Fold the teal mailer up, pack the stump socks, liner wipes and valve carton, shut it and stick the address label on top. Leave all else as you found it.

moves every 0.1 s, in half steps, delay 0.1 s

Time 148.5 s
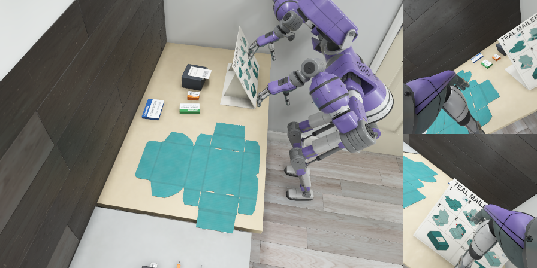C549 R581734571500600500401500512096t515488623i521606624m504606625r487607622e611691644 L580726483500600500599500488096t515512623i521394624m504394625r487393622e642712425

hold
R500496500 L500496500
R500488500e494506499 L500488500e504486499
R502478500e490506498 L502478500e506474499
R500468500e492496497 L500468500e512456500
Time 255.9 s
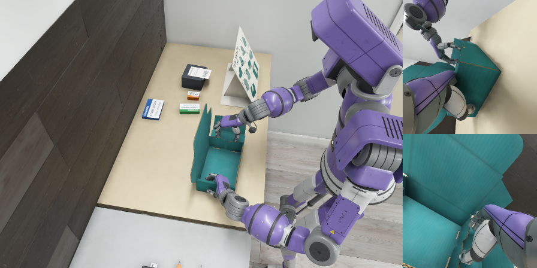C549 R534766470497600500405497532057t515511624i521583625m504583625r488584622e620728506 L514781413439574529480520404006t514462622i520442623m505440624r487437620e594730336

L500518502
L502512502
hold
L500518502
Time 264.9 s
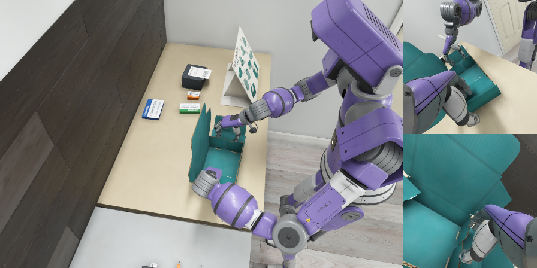C549 R534766469495600501405495532058t515511624i521584625m504583625r488584622e620728506 L518765405500600502475502403046t515484625i521422625m504424624r487422622e567716339

Rt500503501 L497498509510498500500
L495500517523494502500
L496502521529492503500m500501499
L498504521531490503500
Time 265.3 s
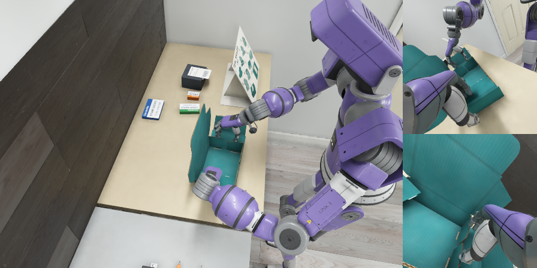C549 R534766469496600501405496532058t515510625i521584625m504583625r488584622e620728506 L518765407499599513478513403048t515484625i521422625m503421627r487422622e570719338

Ri500500501 L496508525529486505500
L497514529524484508500
Rt501504499 L497518529514484512500
L499522529507484515500
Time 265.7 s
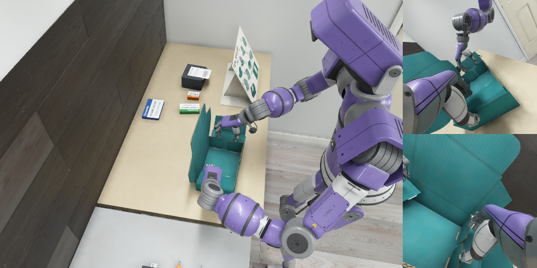C549 R534766469496600501405496532057t515510625i521583626m504583625r488584622e620728506 L517767413492595532487530406047t515485625i521422625m503422626r487422622e577724339

L500522522493494516500
Ri500502500 L501524516480504516500t500496500
L498522511474508517500
L500524510474510517500t501494499
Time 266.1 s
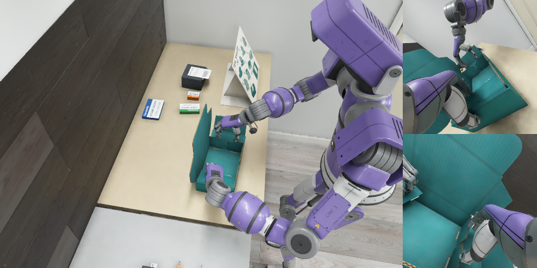C549 R534766469496600501405496532057t515510624i521582626m504583625r488584622e620728506 L516771417479595524486521403050t515488625i521422625m503422626r487422622e578725340

L499528508475510519500i500503499m501502499r500505500
L499526506477508520500t501488498i500507499m501504499r500506500
Ri500503499 L498518502492506514500t502476496i500513498m500507498
L497510496509504507500t503465490i500518496m500510497
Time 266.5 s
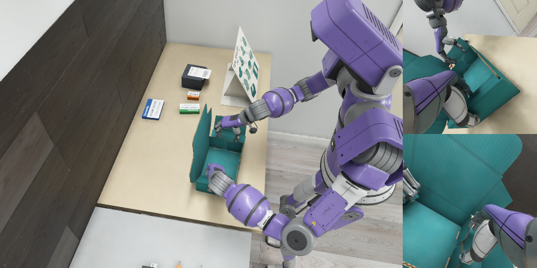C549 R534766469496600501405496532057t515511624i521582626m504583625r488584622e620728506 L516776417467594510478502402043t515484624i521427625m504425625r487426622e577725341

Rt501504501 L499506494517502503500
L499504494519502503500t503473491i499516496m500510499r500503500
Rt502502501i500499501 L499502496519502503500i499514496m500509499r500509500
Rt503500501 L499502496517502505500i500513496m500508499r500510500
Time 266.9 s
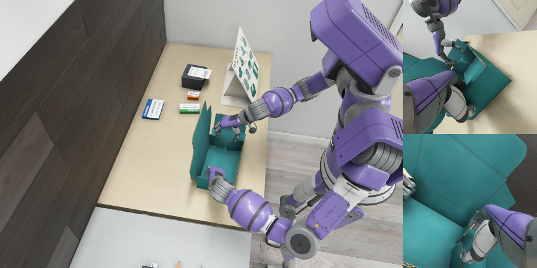C549 R534766469496600501405496532056t514514624i521586625m504583625r488584622e620728506 L515777416465591521476513404006t515460619i520441622m504437622r487429622e581726338

Ri500498501 L497504496517500505500t503483493i500516494m500507499r500509500
Rt503499500 L495504493517500503500t503482493i499516494m500508499r500506500e509502494
Rt502498500i501498500 L495504493511500502500t502487496i499513496m500507499r501505498
Rt502497500i501497500 L494506491i500514495m501507497r501507498
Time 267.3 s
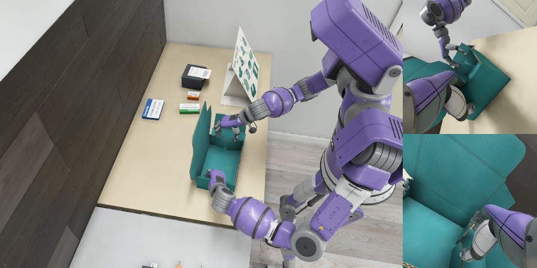C549 R534766470496600501405496532055t515514625i521585625m504583625r488584622e620728506 L515777415462587533475524406004t515459620i520442623m504440624r487437623e584727337

L494508491t503484494i500516493m501509496r501507497
Rt501496500 L494510489t503482492i499518492m501510495
Ri500497500 L494514489r501508497
Rt500496500 L492518487t503480492i498520492m500513495
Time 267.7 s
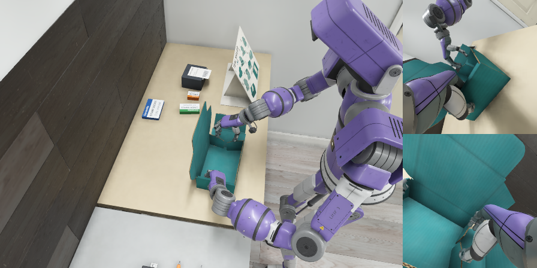C549 R534766470496600501405496532056t516513624i522584625m504583625r488584622e620728506 L515777415462586534475525407003t515459621i522442624m505439624r488437622e584727337

Rt500496500i500496500 Lt503481492i498520491
Rt500495500 L492518487500498500500t504477489i500518493m500511497r500507498
L492520487512498500500
Ri499496500 L495522485525496502500
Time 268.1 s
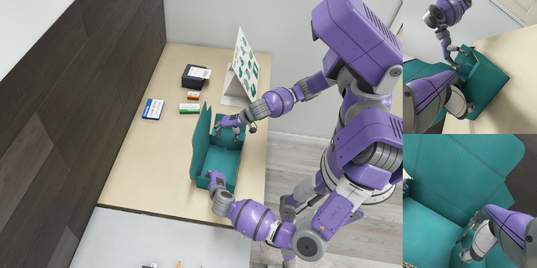C549 R534766470495600501406495532056t516513624i521584625m504583625r488584622e620728506 L515777415461585536474528407003t515458620i523441625m504439625r487436623e585728338

Rt499494500i499495500 L494520487525494504500
L494518487519492503500
Rt499494501
L494516491504498499500
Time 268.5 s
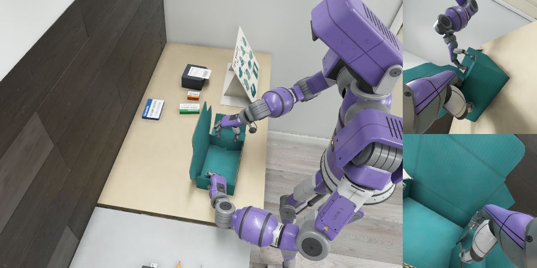C549 R534766470495600501406495532056t516512624i520582625m504583625r488584622e620728506 L515778414458577548477542412003t513457620i522441625m504437626r487433624e589730340

Ri501497501
Rt500494500
L495516493498500502500
Rt499493500i500499500 L494512499489502504500
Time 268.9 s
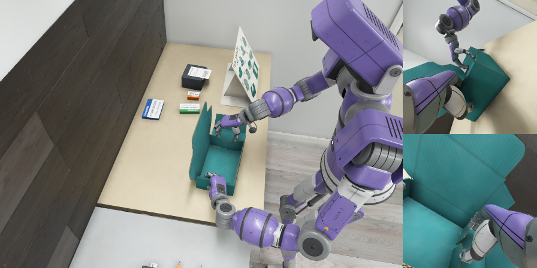C549 R534766470495600501406495532055t515512625i521581626m504583625r488584622e620728506 L515778414459577548477542412003t513457620i522441625m504437626r487433624e589730340

L495510507477502508500
L496514511471500511500
Rt500493500i501499500 L498518513472498513500
Ri501499500 L500524510478498516500
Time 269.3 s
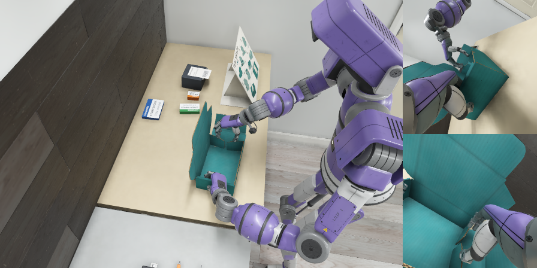C549 R534766469495600501406495532056t514512624i521582626m504583625r488584622e620728506 L514777415454582534474524407002t513458620i522442625m504439626r487436623e587728336

Rt500493500 L499530508485496519500
Ri500499500 L501534506493496519500
Ri500500499 L501538504499498520500
Rt501493500 L501538504
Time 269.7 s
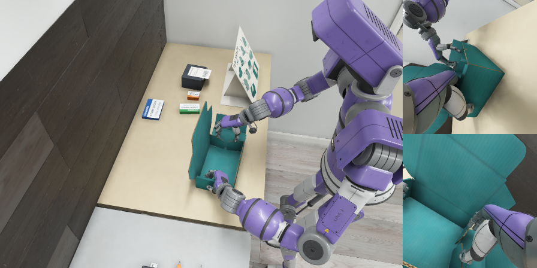C549 R534766469495600501406495532056t514511624i521582626m504583625r488584622e620728506 L514779415440576527474514404003t511459621i521443624m504440625r487438622e591729336

L501534504498500502500
Ri500500501 L499532504
Ri499500501
hold
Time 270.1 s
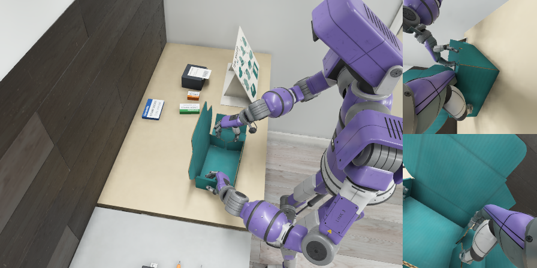C549 R534766469496600501405496532056t515511624i521582625m504583625r488584622e620728506 L514780415437572528474514404002t509459620i521443624m504441625r487439622e592730336

Ri500501500
hold
hold
Lt507480492i499513495m501507497
Lt503492498i499505499m500503499r500502499
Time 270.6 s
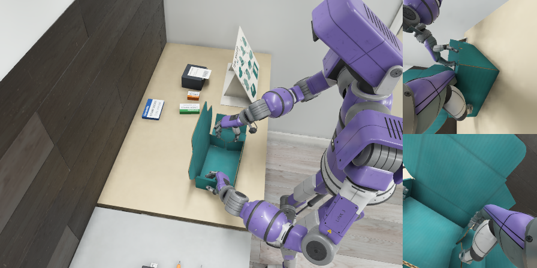C549 R534766469496600501405496532056t515511624i521582625m504583625r488584622e620728506 L514780415437573527474514404003t509460620i521443624m504441625r487439622e592730336

Ri500501500 Lt500501500i500499500m500499500r500499500
Rt499492500i500502501 Lt501499500i500499500m499500500r500499500
hold
Li500501500
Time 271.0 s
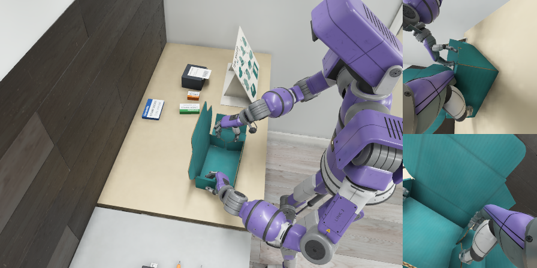C549 R534766469495600501405495532058t515510625i521582626m504583625r488584622e620728506 L514781416439575527474514404007t508463622i521442624m503440625r487438622e591730337

Lm501500500
Rt500495499 Lt502496499
Rt501497500i501503500 Lt502495498
Rt501498500 Lt503495498i500501499
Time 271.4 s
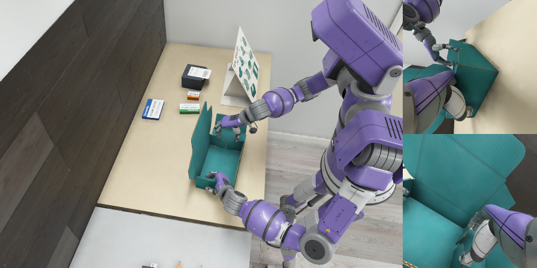C549 R534766469495600501405495532060t514507624i521582626m504583625r488584622e620728506 L514781416439575527474513404007t508463621i521442625m504440625r487438622e591730337

Rt501499500 Lt503494498
Rt501500500 L498524500t504497499i500498500m500499500r500501500
L498526500t508501502i500500501m500501500r500506500
Rt502501500i500503499 L498528500t508495500i499504499m500503499r500507500
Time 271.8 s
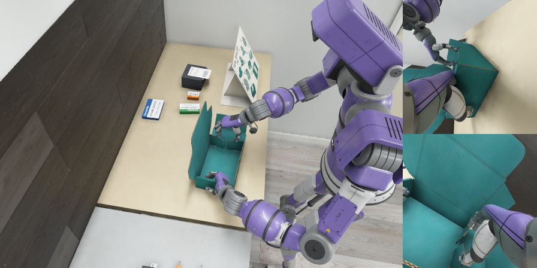C549 R534766469495600501405495532060t514508624i521583626m504583625r488584622e620728506 L514781416439575527474514404008t510464622i521441625m504440625r487439622e591730337

Lt506487496i499509497m500506498r501504499
Rt502502500 Lt503487496m500504498r501505498
Rt502502501i500501500 Lt503490497i500504499m500503499
Lt503494499i500502500m500502500r500503499
Rt502503501i500500501 L500528498t503496499i500501500m500501500
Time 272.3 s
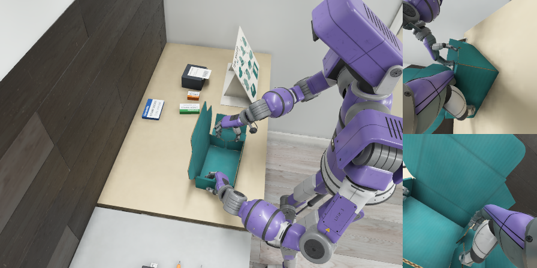C549 R535766469496600501405496532060t514509624i521584625m504583625r488584622e620728506 L514781416440575527474513404006t513464623i521444624m504442625r487441622e590730337

Lt502498500i500499500
Rt503503501 Lt502500500m500500499
Rt503504500 Lt502501501i500499501r501502499
Lm500499500
Rt503504500 L498524498t501500500i500499500
Rt503505500i500499500 L498512498t499499499i500500499m500501500r500501500
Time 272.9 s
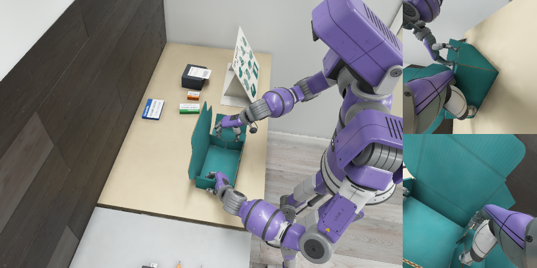C549 R535766469496600501405496532060t514509624i521584625m504583625r488584622e620728506 L515781416440576527474514404009t515466624i521442625m504441625r487441622e590730337

L498500498t499500499m500500499r499500500
L498492498t499501500i500499500m500499500r499499500
Rt504507501i500500501 L498486500t500502500i500498500m500498500r500498500
Lt500503500i500497500m500497500r500497500
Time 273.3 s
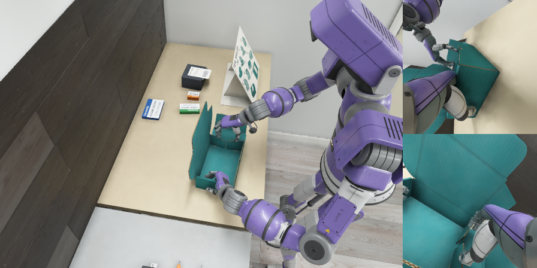C549 R534766469496600501405496532059t515509624i521582625m504583625r488584622e620728506 L514779416439574527474513404012t514467623i521440625m504439625r487439623e591729336

Rt503507500 Lt500502500
Rt499499500 L500502498
Rt497496499i500505500
Ri500506500
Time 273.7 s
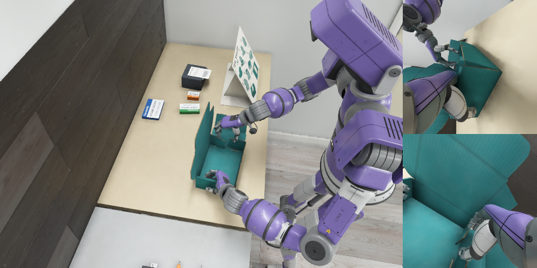C549 R534766469495600501405495532053t517513625i521579626m504583625r488584622e621728506 L514779416438574527474513404017t514469623i521437625m504437625r487436623e591729336

Ri500507500 Li500502499
Lt501498501i500499500m500499500r501507499
Ri501508500 L498504502t501497501r501508499
L496504503504502497500i500498501r501503499
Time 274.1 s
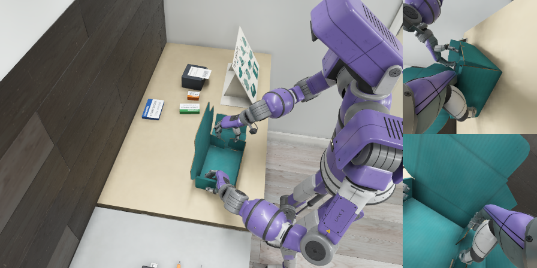C549 R534766469495600501405495532056t515511624i521580625m504583625r488584622e621728506 L514779416438574527473513404016t514467624i521437625m504436625r487439623e591729336

Ri501508500 L498504498515502493500t501496500
Ri501508500 L497506496517500495500t501492498i500504499m500502500
L500508500498500500500t503479492i500512496m500506498r500505498e493494493
Ri500508501 L501508504477500506500t505468484i499518493m501509496r501508497
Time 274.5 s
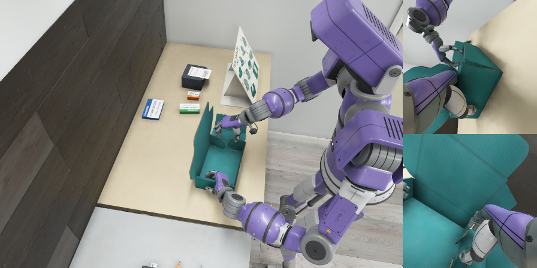C549 R534767469495600501405495532057t515511624i521584625m504583625r488584622e621728506 L514779416439573532473518405008t514463623i521440624m504438624r487438622e590729336

Ri500506501 L501510508469500507500t505469484i499515494m501508497
L501516508469500507500i499514494
Ri500502500 L503522506473500507500m500506498
Ri500501500 L501526504478500504500i500515494
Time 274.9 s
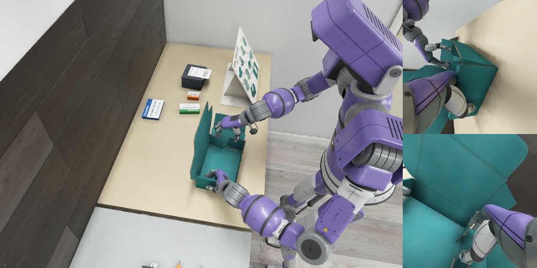C549 R534767469494600501405494532059t515511624i521587626m504583625r488584622e621728506 L514780416434573516472496404003t514460622i520442623m504441623r488442621e588728336

L501526504
Ri500499500 L500526502t503480492i500510497m500503499r500502500
Ri500498500 Lt501495498i499502499m500501500r500499500
Lt501499500i499501500m501500500
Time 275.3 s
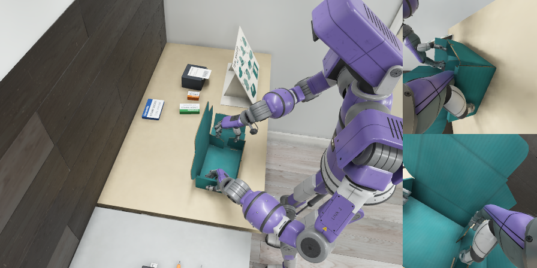C549 R534767469495600501405494532058t515511624i521585625m504583625r488584622e621728506 L514781416433574512473491404005t512461623i520441624m504442623r488443621e588729337

Ri501499500 L498520502498500498500m501500500
L498520500
Lm499500500
Ri500500501 Lm499501500r500501500
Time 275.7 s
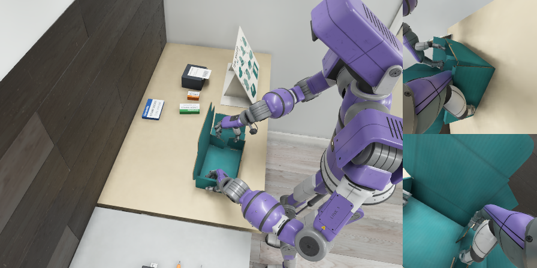C549 R534767470495600501406495532057t515511624i521583625m504583625r488584622e621728506 L514782417435575511473490404007t513464623i519442624m504442623r488442621e588729338

Lt502494498m500502500
Lt502493498i501501499
hold
Lt503492498
L500516498t503491498
L500520498t503491497
L500524498t503490497m499502499
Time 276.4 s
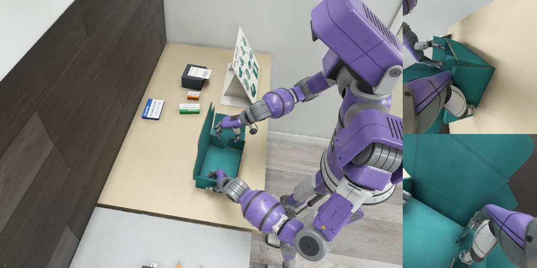C549 R534767470495600501406495532057t515511624i521583626m504583625r488584622e621728506 L514782416435575511473490404006t513463623i520441623m505443623r488443621e588729339

L500526498i499502499
L500528498t504489496
Lt504488496i500502500
Ri500500499
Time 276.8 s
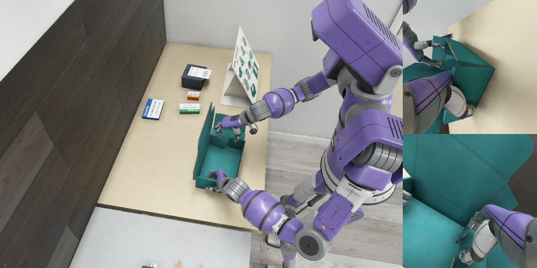C549 R534767470495600501406495532057t515511624i521583626m504583625r488584622e621728506 L514783417435575510474490404006t513463623i520442623m504443623r488443621e588729339

Lt505487495
Lt505486496m501502500
Lt505486495
Lt505485495
Ri500499501 Lt505484494
Lm500502499
Lt506483494i499502500
L500528498
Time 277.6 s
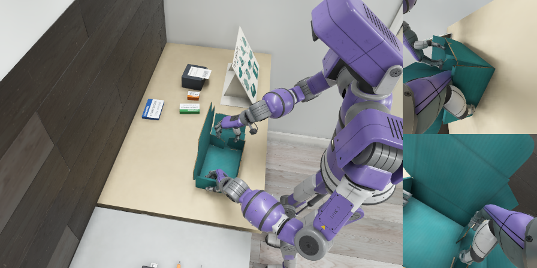C549 R534767470495600501406495532057t515511624i521583625m504583625r488584622e621728506 L514783417435575510474490404005t513463623i519442624m504443623r488443621e588730339

Lt504489497i501499501m500500501r499500501
Lt504480493i501506498m500503500
Lt506469485i500513494m500506497
Lt506467483i500514493m500507496
Lt506467483i500515494m500508497r500502500
Ri501499500 Li500514494
hold
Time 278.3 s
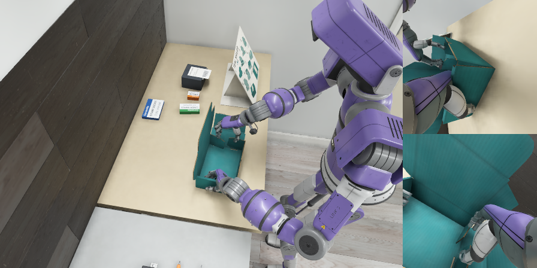C549 R534767470495600501406495532057t515511624i521583625m504583625r488584622e621728506 L514783416435576509474490404003t513462623i521443624m504444624r487444622e588730339

Lr501505498
Ri500498501
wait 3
Lt504477491i499509497m501505498r500503499
Ri500499500 Lt501495498i500502499m500501499r500501500
Lt500501500i500499500m500499500r500499500
Lt500501500i501498500m500498500r500498500
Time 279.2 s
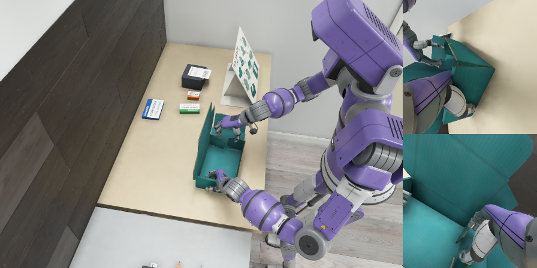C549 R534767470495600501406495532057t515511624i521583626m504583625r488584622e621728506 L514783417435576510474490404006t513464624i521443624m504444624r487445622e588730339

Lt500500499i500497500m500497500r500497500
Ri500499499 Lt501500499i500497500m500497500r500497500
Lt501504500i500493501m500495501r500493500
Lt502505500i500490502m500495501r500493500
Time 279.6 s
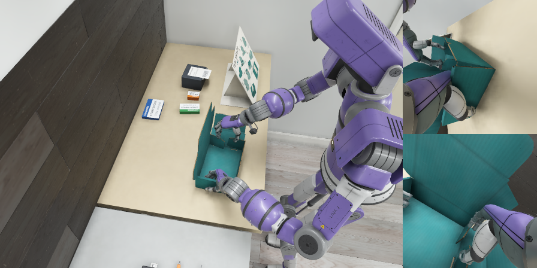C549 R534767470495600501406495532057t515511624i521583625m504583625r488584622e621728506 L514783417436576510474490404012t512467623i521441623m504440624r487441621e587730339

L499520494t502505501i500489502
Ri501499501 L499508492t502502501i501488503
L499496494i501489502
L499488496i501492501
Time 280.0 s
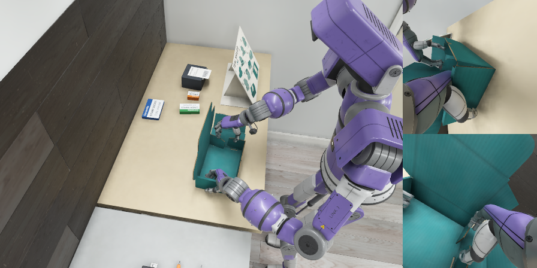C549 R534767470495600501406495532057t515511624i521582625m504583625r488584622e621729506 L514783417435576510474490404024t515472624i521431625m504436625r487435622e588729339

L499482496t500499500i500497501
Li500505500
Ri500501500 Li500509499
Li500508499
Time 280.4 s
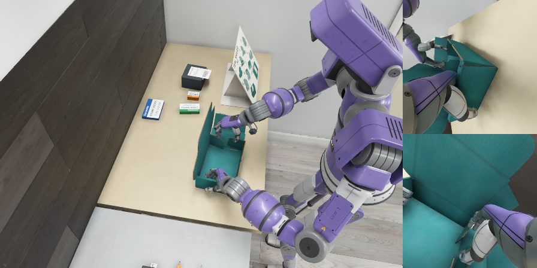C549 R534767470495600501406495532057t515511624i521582625m504583625r488584622e621728506 L514780416434574511473490404024t515471625i521429626m504435625r487435622e588729337

L500502500
Li500504500
hold
Ri500502501
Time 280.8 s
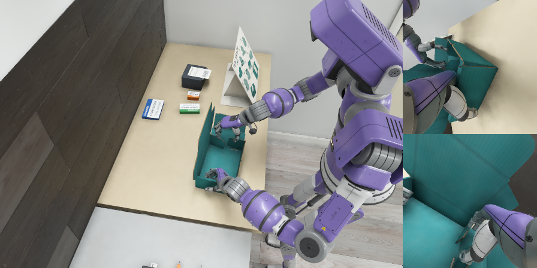C549 R534767470495600501406495532057t515511624i521582625m504583625r488584622e621728506 L514780416434574512473490404022t515471625i521434626m504435625r487435622e588729337

Li499504499
L502504500
hold
L500504500
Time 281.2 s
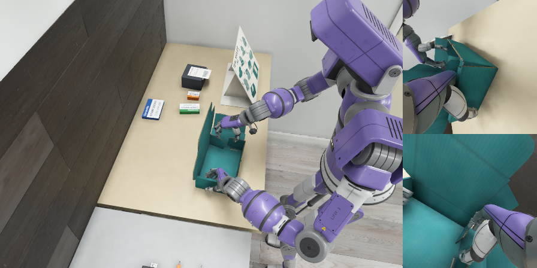C549 R534767470495600501406495532057t515511624i521582626m504583625r488584622e621728506 L514780416434574512473490404021t515471625i521435626m504436625r487435622e588729337

Ri500503500 Li500503499
hold
Lt500498500r500501500
L502500498508498497500t500494500i500501500m500504500r500505500
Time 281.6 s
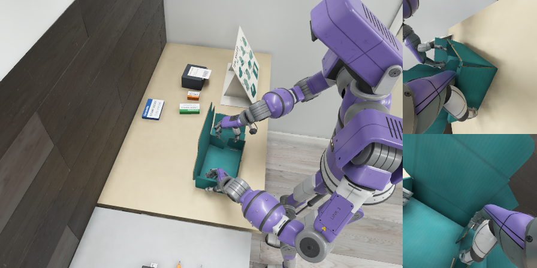C549 R534767469495600501405495532057t515511624i521582626m504583625r488584622e621728506 L514780416434574512473490404020t515471625i521436625m504436625r487435622e588729337

L502498498517498495500i501500500
Ri500503500 L502498498525498494500t500495500m500504500r500505500
L500500498529500491500t500495500m500499500r500505500
L499502496529500491500t500497500r500501500
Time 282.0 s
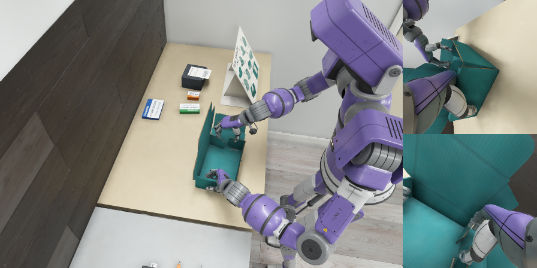C549 R534767469495600501405495532057t515511624i521582625m504583625r488584622e621728506 L515779416437574521474505404014t515466625i521436625m504438626r487440622e588727334

Ri501503500 L497502496527500493500t501490496i499505498m500504498r501503499
L498502498512498498500t503477490i499513496m500508497r501506498
L500504502488500502500t505466482i499519493m501512495r501509497
Ri501503500 L501508506475500506500i499514495
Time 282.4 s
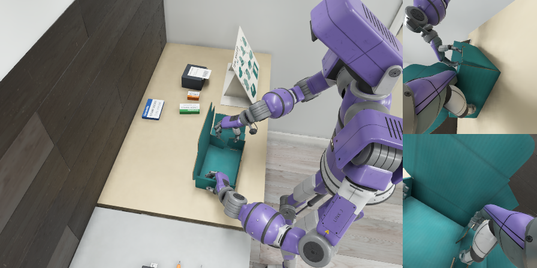C549 R534767469495600501405495532057t515511624i521583625m504583625r488584622e621728506 L514780416439573530475518405005t515461623i521442623m504440624r487439623e588727333

L501514506473500507500t505469484m500509497r501508497
L501520504478498504500m500508497
Ri500502500 L501526504484498503500t504472486i500512495m500507498r501505498
L500526502t502487495i500506498m501503499r500502500
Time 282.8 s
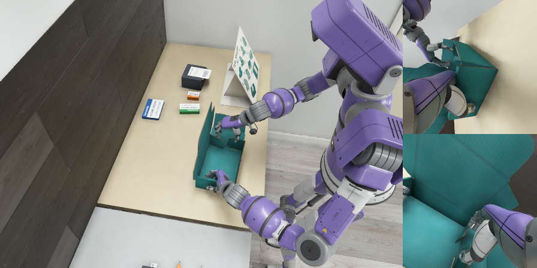C549 R534767469495600501405495532058t515511624i522584625m504583625r488584622e621728506 L514780416434574517474500403003t514461623i520442623m504442624r488442621e587727334

L500524502495500497500t501500500i501500500m500499500r500499501
Ri500500501 L500526502t502500500
L500528500t502499500r500499500
L500528498
